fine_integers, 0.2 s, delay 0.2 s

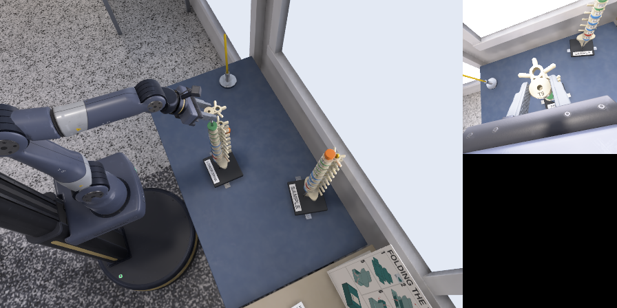R 507 9 471, 66 0 -75, -1 -100 -1, 36. Base. Camera 382 -516 1287, 14 40 -91, 92 -40 -3
50705,877,47050,-29360,259,-11117,3582,0,0,0

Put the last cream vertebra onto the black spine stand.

50592,19,46817,-29280,109,-11272,2587,9,-2,-1
